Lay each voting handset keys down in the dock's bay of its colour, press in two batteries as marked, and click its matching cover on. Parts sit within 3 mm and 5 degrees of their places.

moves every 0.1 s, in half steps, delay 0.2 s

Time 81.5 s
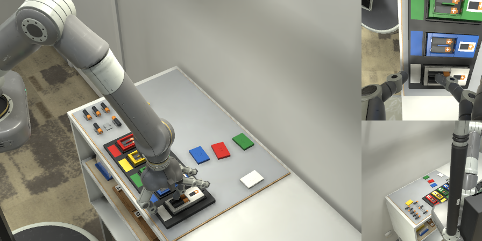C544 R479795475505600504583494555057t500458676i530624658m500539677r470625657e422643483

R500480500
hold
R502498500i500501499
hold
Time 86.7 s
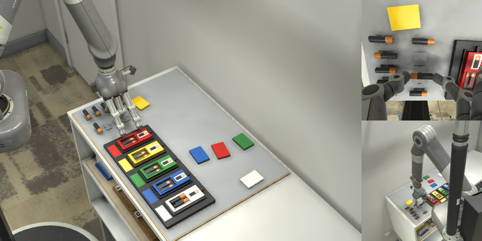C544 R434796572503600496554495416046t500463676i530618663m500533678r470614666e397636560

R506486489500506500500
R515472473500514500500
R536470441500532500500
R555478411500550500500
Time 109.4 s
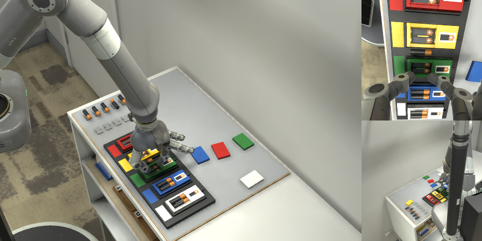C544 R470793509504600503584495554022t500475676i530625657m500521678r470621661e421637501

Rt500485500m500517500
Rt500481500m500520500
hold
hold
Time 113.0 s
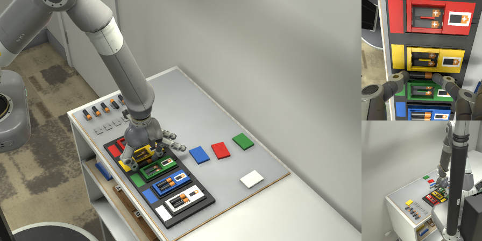C544 R463800518500600500584500555048t500461676i530625657m500532678r470622659e424640511

R500474500i500496504
R498472498i500497503r500501499
R498482500i500495504
R500490500i500497502
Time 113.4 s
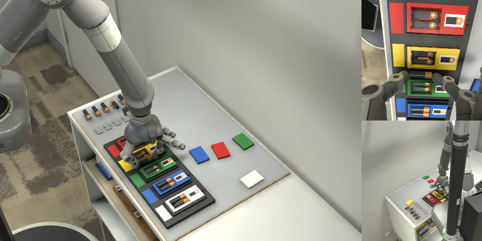C544 R463796518501600501584499555047t500462676i530620661m500532678r470618663e422638510

R502494500i500499500
R500494500
R500494500
hold
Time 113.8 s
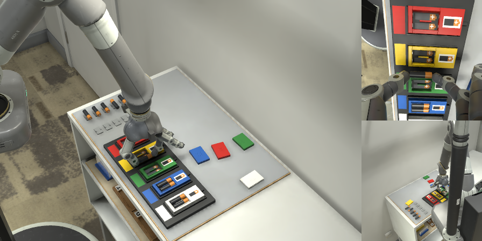C544 R463793518501600501584499555047t500462676i530612667m500532678r470614666e420636510

hold
hold
R505496493
R513492483
R524494467500498500500
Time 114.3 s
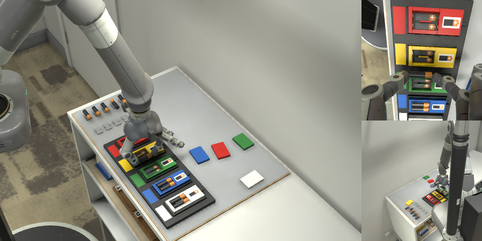C544 R463793518501600501584499555047t500462676i530612667m500532678r470614666e419635510

R533498457
R528504464
R518508478
R508506490
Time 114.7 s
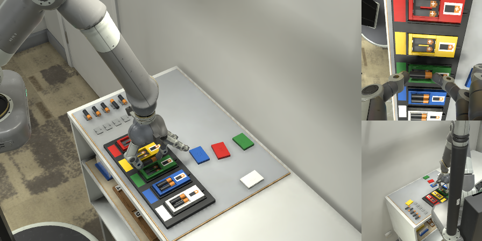C544 R469792511501600501583499556047t500462676i530612667m500532678r470614666e421637504

R503502495
hold
hold
hold
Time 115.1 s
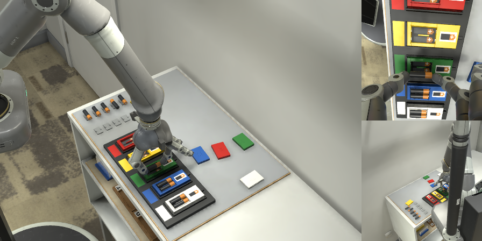C544 R471793509500600501583499556047t500462676i530612667m500532678r470614666e422638503

R500510500
R500520500
R500518500
R502510500t500502500i500505496m500497500r500503498
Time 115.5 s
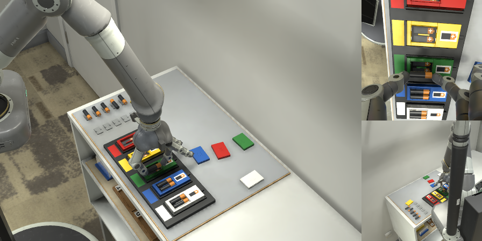C544 R470795509500600501583499556047t500462676i530612667m500532678r470614666e422638503

Rt500501500i500502499m500499500r500501499
Rt500499500i500501500m500501500r500501500
R500504500500500500500t500498500m500503500r500499501
Rt500497500m500505501
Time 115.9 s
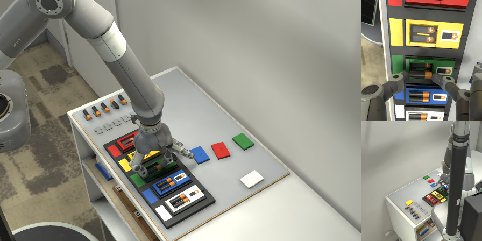C544 R471796509501600501583499556047t500462676i530613667m500532678r470615665e424640503

R498502500t500497500
Rt500497500m500506501
Rt500499500m500506501
Rm500506501
R500502500m500506501
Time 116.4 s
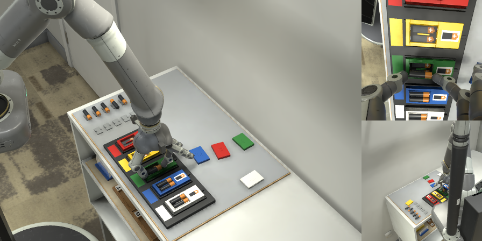C544 R471796509501600501583498556052t500458676i530611668m500534677r470615666e424640503

R500500500m500506501
R500488500m500506501
R495474497
R475476484502500498500i500506496m500501500r500504497
R454488472503500495500i500507494m500499500r500507494
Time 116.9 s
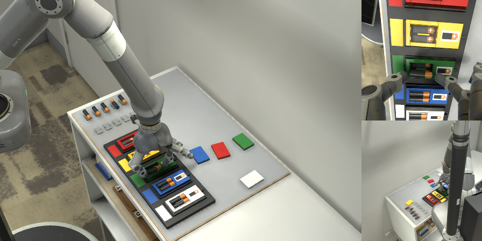C544 R471794509501600501583499556059t500458676i530611668m500540678r470615666e422638503

R454500472503500495500i500507495r500507494
R466506480i500509493r500505495
R482514491i500507494m500499500r500505496
R493520497500500500500i500505496
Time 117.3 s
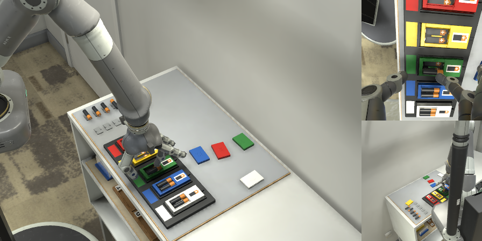C544 R463792504504600503583495556059t500458676i530617663m500540678r470618663e417634499

R498520498r500503497
R498518498i500503497r500505496
R498516498
R498510498m500499501
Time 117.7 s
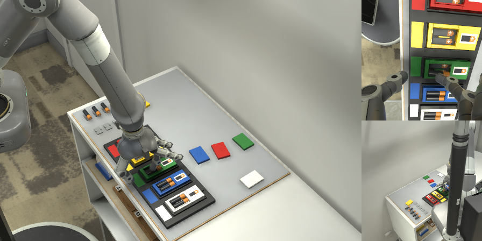C544 R461795503505600503583494556059t500458676i530623658m500540678r470620661e418636497

R498496498m500499501r500505496
R498480498m500498501
R500476500r500502498
R500482502m500499500
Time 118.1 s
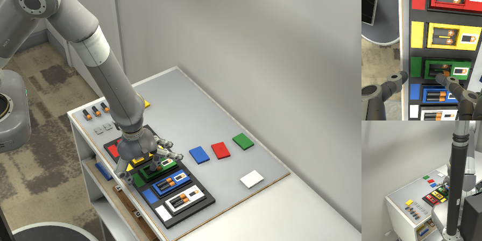C544 R461795503505600503583494556059t500458676i530624657m500540678r470623659e418635497

R500492502
Rm500501500
hold
hold
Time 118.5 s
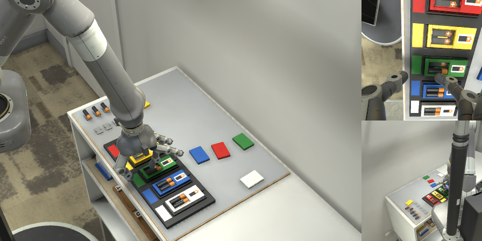C544 R461791503504600503583495556057t500458676i530625657m500538678r470625657e415633498

R492496514500508500500
R481492532500518500500
R468492559500532500500
R454496580500544500500
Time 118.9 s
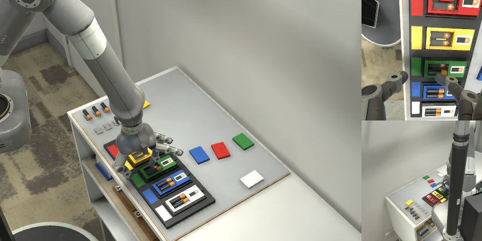C544 R459791505504600503585495552057t500458676i530625657m500539678r470625657e415632499

R451498586500548500500
R451500586500548500500
R451500586500548502500e479492571
R449500589500548502500e477494563
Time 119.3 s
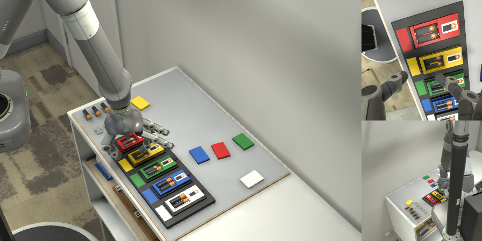C544 R450790522505600501598495521058t500458676i530625657m500539678r470625657e411629514

R448500591500550500500e473496564
R448500593500550500500e469498565
R446500593500552502500e467500561
R446500595500554502500e466502557
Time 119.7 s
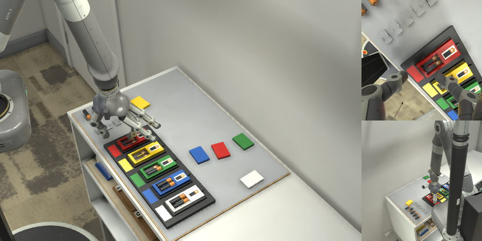C544 R437790545505600499597495478058t500458676i530625657m500539678r470625657e404627534

R446500595502554502500e466502557
R446500593502552500500e460504560
R448504593500550500500
R450514591502550502500
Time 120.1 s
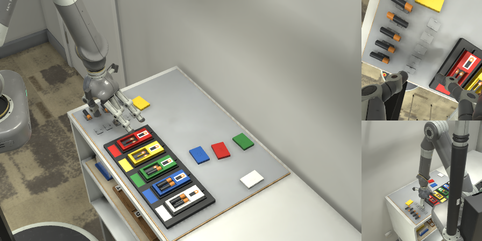C544 R427790564503600498583496444058t500458676i530625657m500539678r470625657e398628544

R454526580502544502500
R471532552500528500500
R485530527502514500500
R494518509502506500500
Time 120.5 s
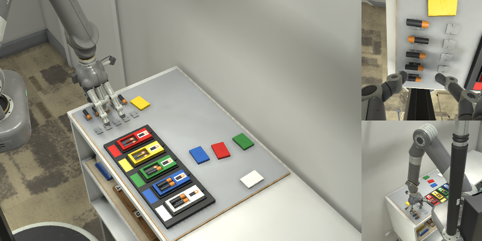C544 R416794582502600496558496419058t500458676i530625657m500539678r470625657e389632559

R500506502
hold
R500500500
hold
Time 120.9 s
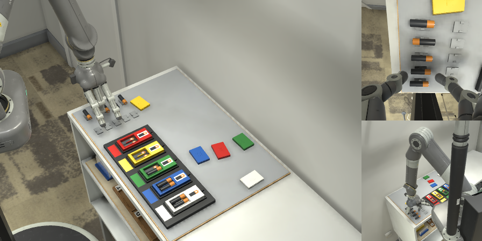C544 R415797585502600497555496416058t500458676i530625657m500539678r470625657e389635565

hold
R500516498
R500530498
R500526500
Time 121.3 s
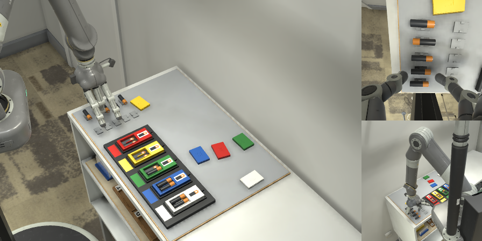C544 R415798585502600497555496416058t500458676i530625657m500539678r470625657e389635565

R500514500t500504500m500496500
Rt500505500m500495500
R500500500t500505500m500495500
Rt500505500m500495500
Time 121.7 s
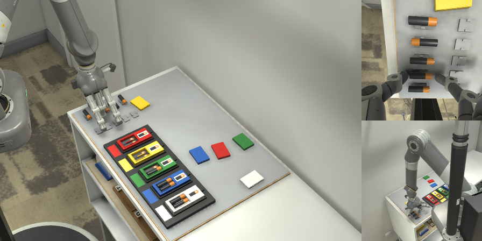C544 R415803584502600497555496416053t500460676i530625657m500537678r470625657e392639568

Rt500505500m500495500
Rt500501500m500499500
Rt500502499i500497503m500496499r500497503
Ri500493506r500494505
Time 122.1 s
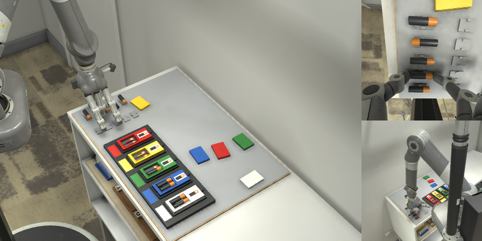C544 R415803584502600497555496416047t500464676i530625657m500534678r470625657e392639568

R500498500t500504499m500495499
R500490500
R500480500i500496503r500495503
R500474498i500495503r500495504
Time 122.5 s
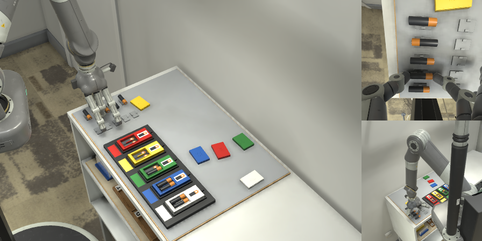C544 R415802585502600497555496416047t500464676i530619662m500534678r470619662e392639568

R500474498
R500482500
R500490500
hold
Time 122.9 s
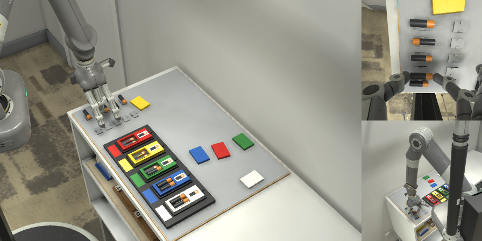C544 R415797584502600497555496416046t500464676i530613665m500534678r470615665e389635565

hold
hold
R506486491500494500500
R518472476500484500500
R539470446500468502500
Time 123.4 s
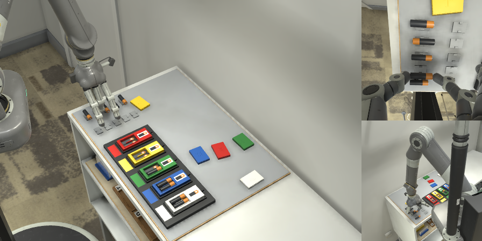C544 R415796584502600497555496417046t500464676i530613665m500534678r470614666e388633563

R557476422500454502500
R564488415500448500500
R560496416500448500500
R558500418500450500500
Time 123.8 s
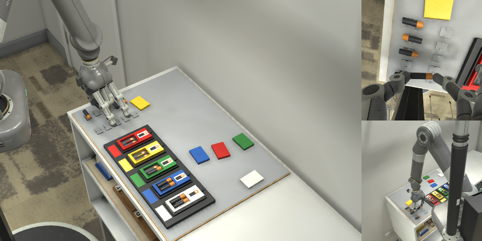C544 R423790574503600498573497432046t500464676i530613665m500534678r470614666e393629552

R560500418498450500500
R560500418498450500500
R560500420500450500500
R560500418500450500500
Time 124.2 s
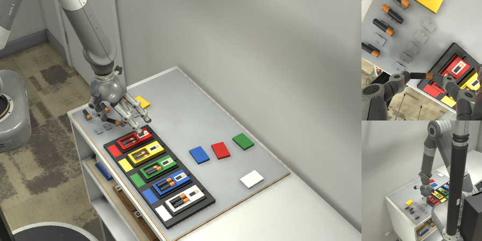C544 R436790555503600499594497466046t500464676i530613665m500534678r470614666e404629537

R560500418500450500500
R560498418500450500500
R562500415500450498500e526516410
R565502413500446498500
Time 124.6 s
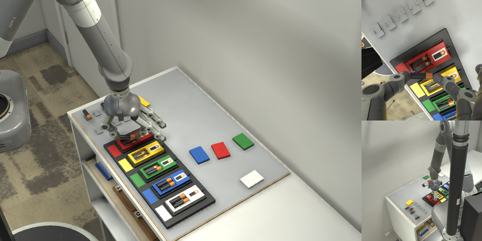C544 R451790534503600501599497510046t500464676i530613665m500534678r470614666e414631515

R562506415500448500500
R545514437500462500500
R528518464500478498500
R514512485500490498500
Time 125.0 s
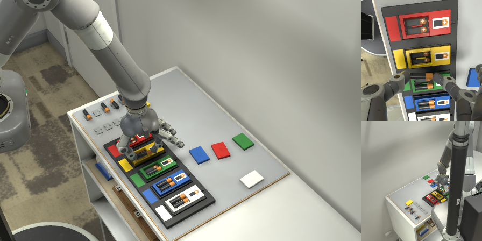C544 R463791518503600502589497545046t500464676i530613665m500534678r470614666e417635499

R505504495
R500500498498500500500
hold
R500500502
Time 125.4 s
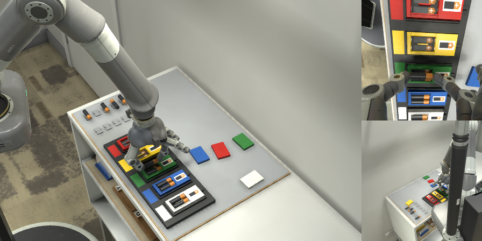C544 R467793512503600502584496554046t500464676i530613665m500534678r470614666e420638494

hold
R500502500500498500500
R502512500
R502518502
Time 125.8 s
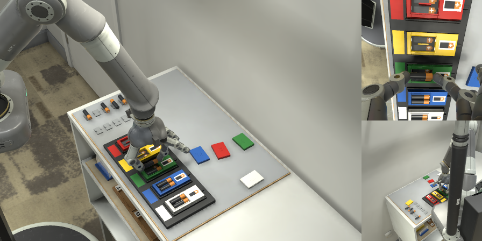C544 R467793512503600502584497554046t500464676i530613665m500534678r470614666e420638495

R500514500
R498508500t500502500m500497500
R498504500t500501500m500499500
Rt500499500m500501500
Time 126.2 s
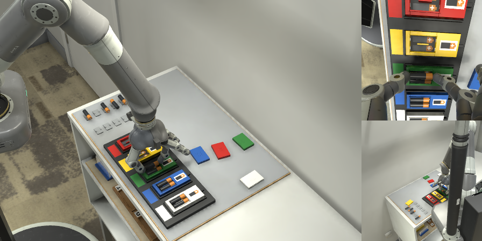C544 R468796512503600502584497555046t500464676i530613665m500534678r470614666e422640495

Rt500497500m500503500
Rt500496500m500504500
Rt500496500m500505500
Rt500496500m500505501
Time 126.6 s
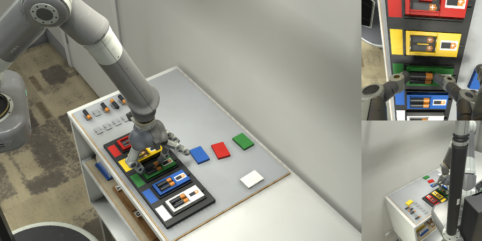C544 R468796512503600502584497555048t500463676i530613665m500534678r470614666e422640495

Rm500505501
R500498502m500505501
R500484502t500499500m500506501
R493474495t500501500i500502499m500503500r500502499
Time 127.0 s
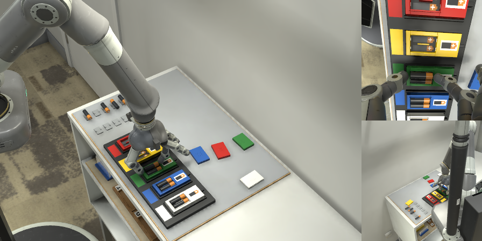C544 R468796512503600502584497555054t500459676i530613665m500536677r470614666e423640495

R470478481i500507496m500499500r500506495
R456490470502500498500i500508494r500508494
R460500471i500507494r500507494
R472508479502500500500i500505496r500506495
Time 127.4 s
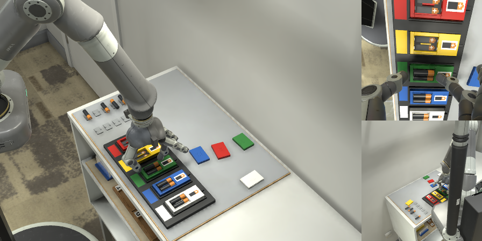C544 R463792510503600502583496555058t500459676i530618663m500540678r470617664e417635493

R486516490i500504497
R496520499r500502498
R498520502
R500518500
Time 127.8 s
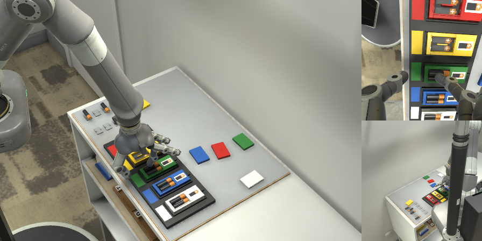C544 R458794506505600503583495555056t500459676i530625657m500539678r470624658e417635491

R498514500m500501501
R498506498498500502500
R498492498m500502502
R498478500
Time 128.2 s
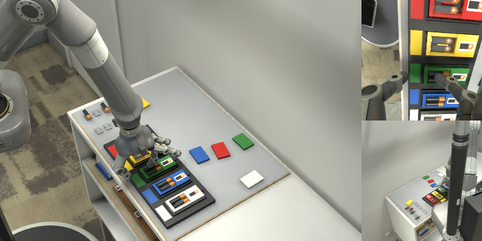C544 R459796507506600504583493555056t500459676i530625657m500538677r470624657e417636491

R498476502
R500484500m500499500
R502494500
hold
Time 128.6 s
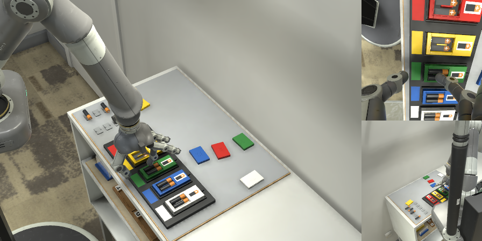C544 R458792506505600503583494555058t500459676i530625657m500540679r470624657e414634491

hold
R493496518500490500500
R485492541500478500500
R476492578500462500500
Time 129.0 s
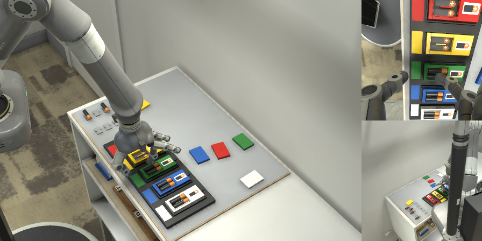C544 R458791506504600503583495555057t500459676i530625657m500539679r470624657e414633491

R467496606500446500500
R461498619498440500500
R461500619498438500500
R459500619500438502500
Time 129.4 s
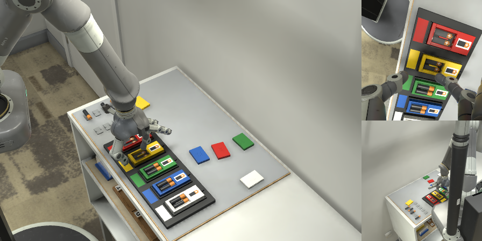C544 R453790522503600504564495577057t500459676i530625657m500539679r470624657e414632498

R461500619500438502500e517512546
R463500619500440500500e517514548
R461500619500440500500
R461500619500440500500
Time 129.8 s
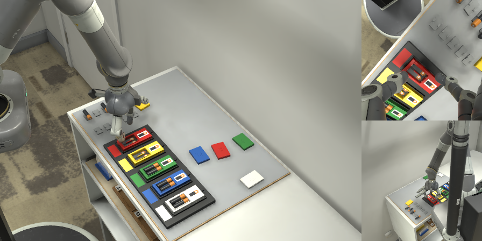C544 R445790549501600504521496598057t500459676i530625657m500539679r470624657e416633511

R461502619500440500500
R463510617500440502500
R465520608502444502500
R477530573502462500500
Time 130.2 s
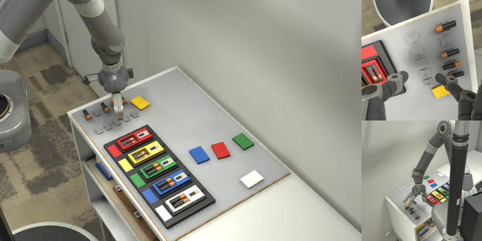C544 R435790579499600503468497595057t500459676i530625657m500539679r470624657e422639528

R487534539502480500500
R495522515502492500500
R499510504
hold
